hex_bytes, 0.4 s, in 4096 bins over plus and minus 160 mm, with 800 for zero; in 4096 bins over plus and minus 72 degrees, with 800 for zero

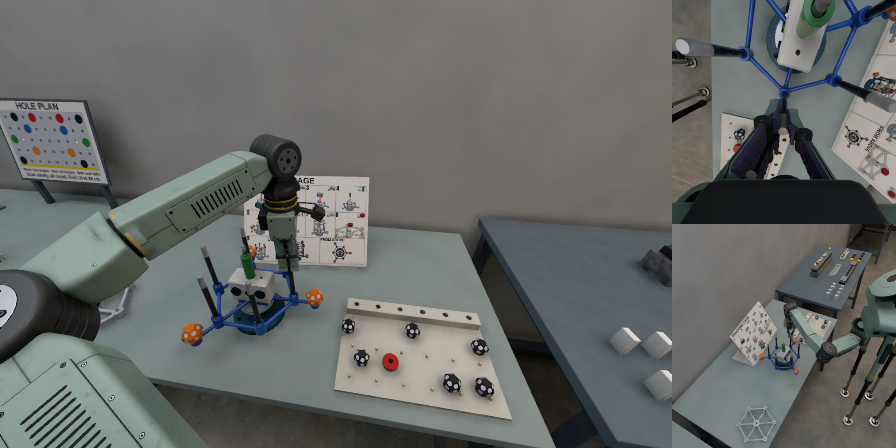R -108 388 429, -1 100 -1, -10 1 99, 9. Base. Camera 580, 0 55 83, 100 0 0

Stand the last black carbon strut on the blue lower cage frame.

800800800800800800C8A800800800
